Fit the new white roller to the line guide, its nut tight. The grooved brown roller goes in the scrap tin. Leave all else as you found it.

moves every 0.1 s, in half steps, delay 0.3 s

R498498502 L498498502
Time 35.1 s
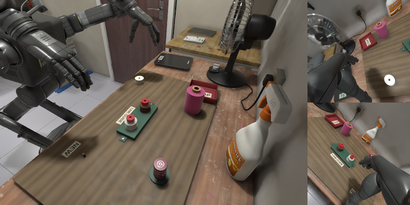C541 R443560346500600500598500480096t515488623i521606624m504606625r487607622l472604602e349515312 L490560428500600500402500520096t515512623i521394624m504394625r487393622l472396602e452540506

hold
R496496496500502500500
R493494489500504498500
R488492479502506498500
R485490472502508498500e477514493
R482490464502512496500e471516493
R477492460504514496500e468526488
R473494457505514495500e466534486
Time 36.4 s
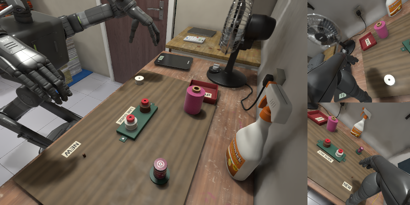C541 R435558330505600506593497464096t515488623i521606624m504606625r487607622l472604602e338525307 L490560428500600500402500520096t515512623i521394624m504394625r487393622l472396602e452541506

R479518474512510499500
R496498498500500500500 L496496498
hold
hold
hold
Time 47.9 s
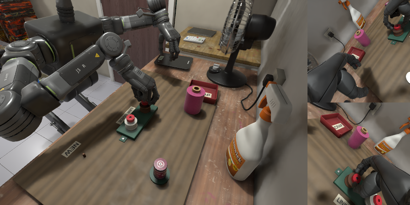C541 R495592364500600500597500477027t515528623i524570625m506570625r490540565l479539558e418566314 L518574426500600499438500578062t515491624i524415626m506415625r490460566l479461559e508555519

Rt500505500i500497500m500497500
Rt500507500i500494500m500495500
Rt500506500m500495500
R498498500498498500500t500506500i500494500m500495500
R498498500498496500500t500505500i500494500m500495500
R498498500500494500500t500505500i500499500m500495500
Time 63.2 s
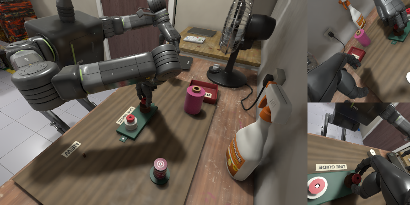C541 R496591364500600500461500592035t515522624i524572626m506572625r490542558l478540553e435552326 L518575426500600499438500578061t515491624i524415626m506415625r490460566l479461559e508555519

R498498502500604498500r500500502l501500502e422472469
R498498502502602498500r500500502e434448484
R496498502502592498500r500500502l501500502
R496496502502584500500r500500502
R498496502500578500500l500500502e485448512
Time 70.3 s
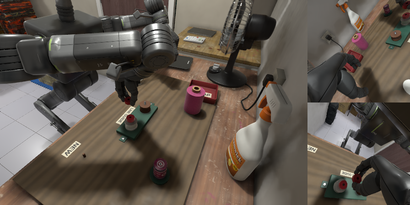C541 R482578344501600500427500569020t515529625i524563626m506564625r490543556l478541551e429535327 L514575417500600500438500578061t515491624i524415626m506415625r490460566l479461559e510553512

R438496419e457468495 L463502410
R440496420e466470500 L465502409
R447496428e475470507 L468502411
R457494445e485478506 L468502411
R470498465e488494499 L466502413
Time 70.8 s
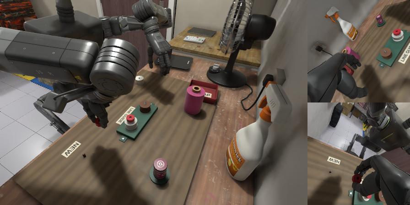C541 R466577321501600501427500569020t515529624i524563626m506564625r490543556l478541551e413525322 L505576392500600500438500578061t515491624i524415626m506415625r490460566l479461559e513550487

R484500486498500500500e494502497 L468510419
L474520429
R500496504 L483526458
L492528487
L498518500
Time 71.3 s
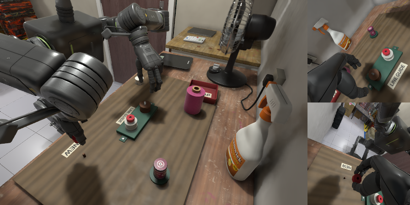C541 R457577310501600500427500569020t515529624i524563626m506564625r490543556l478541551e408521322 L497578367500600500438500578061t515491624i524415626m506415625r490460566l479461559e508547462

hold
hold
hold
hold
L500498504
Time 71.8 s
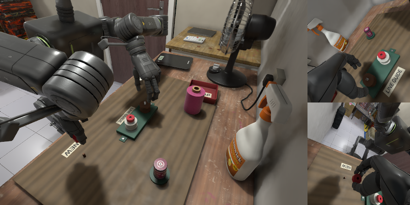C541 R458577310501600500427500569020t515529624i524563626m506564625r490543556l478541551e408521322 L495583363500600500438500578061t515491624i524415626m506415625r490460566l479461559e507550457

L501498506
hold
hold
hold
L500512504
Rt500516495m500493498 L500528504
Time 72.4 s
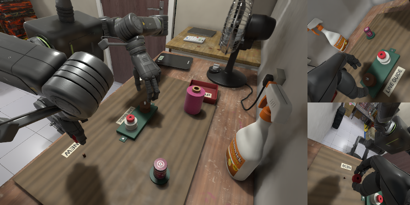C541 R457577310501600500427500569020t515529624i524563626m506564625r490543556l478541551e408521322 L495583364500600500438500578061t515491624i524415626m506415625r490460566l479461559e507550457

L498544504
L498552502
L498544502e502520500
L498532502
L498520504
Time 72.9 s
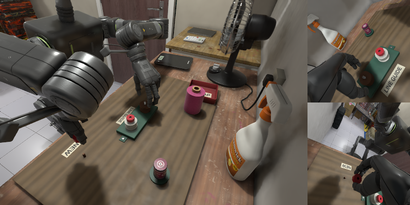C541 R457577310501600500427500569020t514529624i524563626m506564625r490543556l478541551e408521322 L496591364500600500438500578061t515491624i524415626m506415625r490460566l479461559e507554457

L500516504
L500508502
hold
Rt503516495
hold
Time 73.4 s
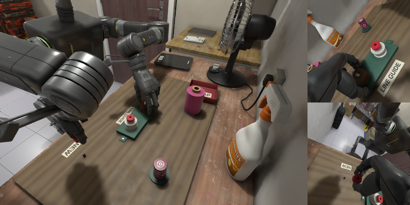C541 R457577310501600500427500569020t514529624i524563626m506564626r490543556l478541551e408521322 L496599364500600500438500578061t515491624i524415626m506415625r490460566l479461559e508558458

Lt500497500i500502500m500503500
Lt500495500i500504500m500505500
Lt500495500i500504500m500505500
Lt500496500i500505500m501505500
Lt500496500i500505500m501505500
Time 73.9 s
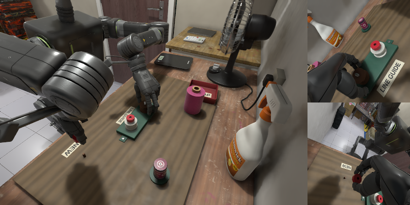C541 R457577310501600500427500569020t514529624i524563626m506564625r490543556l478541551e408521322 L496599364500600500438500578059t515490624i524416626m506416625r490460566l479461559e508559458

Lt500496500i500505500m500505500
Lt500496500i500506500m500505500
Lt500496500i500506500m500505500
Lt500496500i500506500m500505500
Lt499500500i500506500m500505500
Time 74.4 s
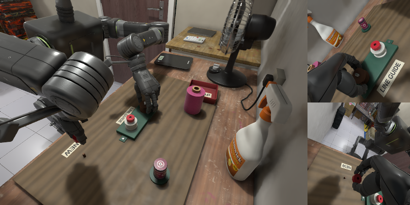C541 R457577310501600500427500569020t514529624i524563626m506564625r490543556l478541551e408521322 L496599364500600500438500578044t515483624i524424626m506424625r490460566l479461559e508559458

Lt500496499i500503499m500502499
L498498504t501489498i499505498m500504498r500500498l500500498
Lt501482496i499507498m500507497r500500497
Li499508498r500500497l501500497
L498494502t501483497i499510498m499509498r500500497
L500482502t501484497r500500497l501499498
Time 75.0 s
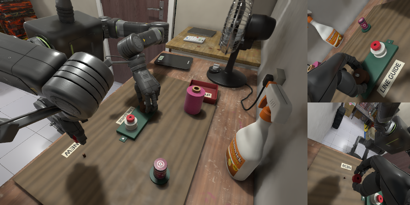C541 R457577310501600500427500569020t514529624i524563626m506564625r490543556l478541551e408521322 L496599364500600500438500578038t515481624i524429625m507428625r490460565l479461559e508559458

L500468502r500500497l500500498
L498456504r500500497l500500498
L498444504
L505424507r500499497l500499498
L514416518e497454510
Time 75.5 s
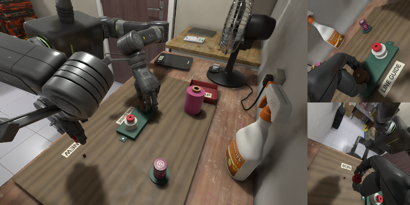C541 R457577310501600500427500569020t514529624i524563626m506564625r490543556l478541551e408521322 L496596364500600499438500578036t515480624i524429625m506429625r490460561l479460555e508557458

L537442542500498500500e508468537
L562480565500494500500r500499499l500499499
L575502576500490500500
L575506576500486500500
L579506569500484500500r499499499l500499499
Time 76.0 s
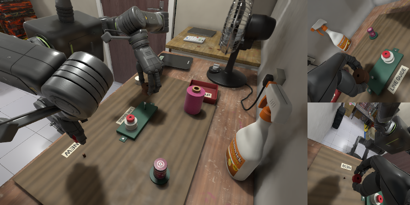C541 R457577310501600500427500569020t514529624i524563626m506564625r490543556l478541551e408521322 L499579368500600500437500578036t515480624i524429625m506429625r490459557l479459552e508548462

L584504561500486500500
L590502550500486500500e505504546
L596500543502484500500
L601498535500484500500
L600500527500484500500
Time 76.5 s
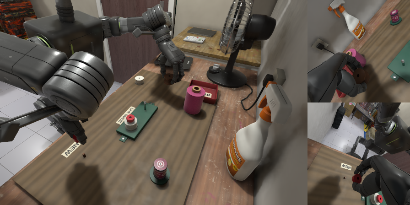C541 R457577310501600500427500569020t514529624i524563626m506564625r490543556l478541551e408521322 L521580387500600499428500570036t515480624i524429625m506429625r490458556l478458551e513552481

L593508523500486498500
Rt503516495i498489496m500492496 L583516521500486498500
L550528514500488498500
L517532506500492498500
L500522502
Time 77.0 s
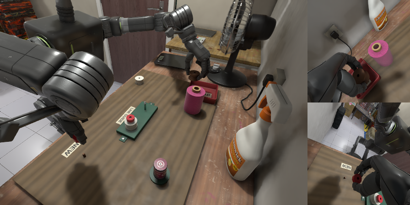C541 R458577310501600500427500569020t514529624i524563626m506564625r490543556l478541551e408521322 L548581395500600500419500559036t515480624i524429625m506429625r490458556l478458551e513553485

Ri499490497m500494498 L498506500
hold
hold
hold
hold
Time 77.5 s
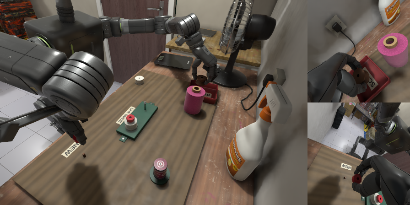C541 R457577310501600500427500569020t515528624i524562625m506563624r490543556l478541551e408521322 L555588397500600500415500553036t515480624i524429625m506429625r490458556l478458551e514557485

L504508502
L510522501e500506498
L510538503
L506546503
L500542502
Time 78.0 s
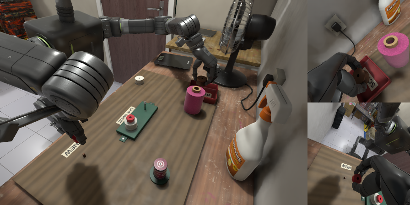C541 R457577310501600500427500569019t515529624i524563625m506563625r490543556l478541551e408521322 L556589396500600500415500553036t515480624i524429625m506429625r490458556l478458551e514557485

L498528502
L498520502
L498514502
L498508502
hold
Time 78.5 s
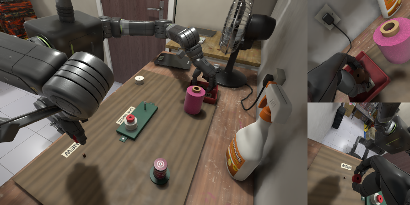C541 R458577310501600500427500569019t515529624i524563625m506563625r490543556l478541551e408521322 L557600396500600500415500553036t515480624i524429625m506429625r490458556l478458551e514562485

hold
Lt500487498i499507499m500507498r500499500
Rt501517496 Lt500496499i500502499m500502499
L500498502500502500500t500501500i500499500m500499500r500501500
L498496502t500501500i500498500r500501500
L498488502t500501500i500498500m500498500
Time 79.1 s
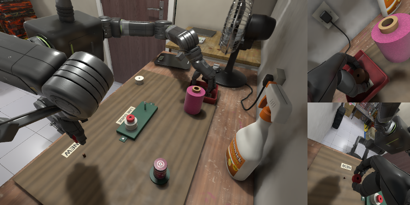C541 R457577310501600500427500569019t515529624i524563625m506563625r490543556l478541551e408521322 L557602396500600500415500553036t515480624i524429625m506429625r490457556l478458551e514563486

L498476502500498500500t500502500i500498500m500497500
L498456502t500505500i500494500m500493500r500500501l500501501
L496438502t500507500i500492500m500492500r500501504l501503503
L485418506500502500500t500505500i500493500l500501503e498458498
L467414510500504500500t500502500r500501507l501501505e497454508
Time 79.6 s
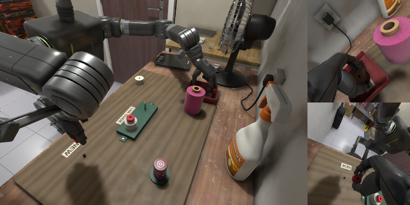C541 R458577310501600500427500569019t515529625i524563625m506563625r490543556l478541551e408521322 L557598396500600500415500553042t515483624i524426625m506425625r490458556l478458551e514562485

L436438520500512500500l501501504
L409474529500522500500r500500504l500500503
L395492534500526500500r500500502l500500502
L393498535500526502500r500500502l500500502
L393500531500526502500e495502545
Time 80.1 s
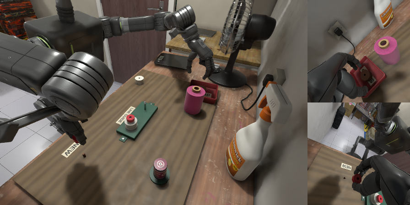C541 R457577310501600500427500569019t515529625i524563625m506563625r490543556l478541551e408521322 L547581399501600500419500559055t515489624i524418625m506418626r490460564l479461557e513553488

L393500531500526502500e495498541
L393498533500526502500e494498537
L393500533500526502500
L395498530500526502500
L395502530500526502500
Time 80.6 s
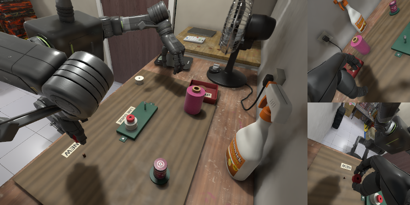C541 R457577310501600500427500569019t515529625i524563625m506563625r490543556l478541551e408521322 L518580407501600500436501577055t515489624i524418625m506418626r490460566l478461559e512554501

L397508530500526502500
L408516527500524502500
L440528517500516502500
L473534509e498510504
L492524503e501508506
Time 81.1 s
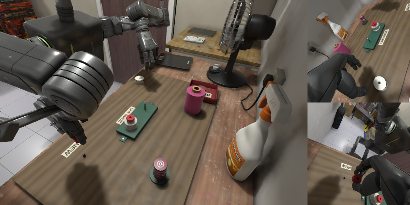C541 R457577310501600500427500569019t515529625i524563625m506563625r490543556l478541551e408521322 L491582415501600499456501590055t515489624i524418625m506418626r490460566l478461559e511554507

hold
hold
hold
hold
hold
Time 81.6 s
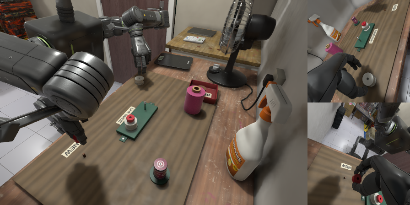C541 R458577310501600500427500569019t515529625i524563625m506563625r490543556l478541551e408521322 L485587417500600499460500592055t515489624i524418625m506418626r490460566l478461559e511556508

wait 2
L498514500t500504500i500496500m500496500
Rt503517495m501494498 L498530502
L500544502
L500550502
L498542502
L498528502
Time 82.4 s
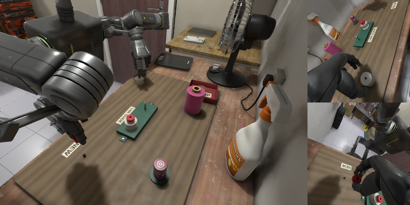C541 R457577310501600500427500569020t515529625i524563625m506563625r490543556l478541551e408521322 L485592416500600500460500592062t515492624i524415625m506415625r490460566l478461559e511558508

L498522502
L500518502
hold
hold
L498498502
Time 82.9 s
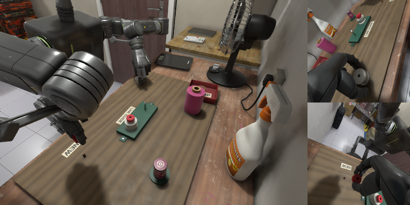C541 R457577310501600500427500569020t515529625i525563625m507564625r490543556l478541551e408521322 L485602416500600500460500592063t515492624i524414625m506414625r490460566l478461559e511565509

hold
Lt500496500i500503500m500503500
Lt500494500i500505500m500505500
Li500505500m500505500
Lt500495500i500505500m500505500
Lt500496500i500505500m500505500
Lt500496500i500505500m500505500
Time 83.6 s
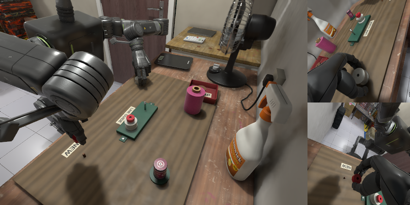C541 R457577310501600500427500569020t515529625i525563625m507564625r490543556l478541551e408521322 L485602416500600500460500592055t515488624i524418625m506418626r490460566l478461559e511566509

Lt500496500i500505500m500505500
Lt500496500i500505500m500505500
Lt500496500i500505500m500505500
Lt500496500i500505500m500506500
Lt500499500i500501500m500501500
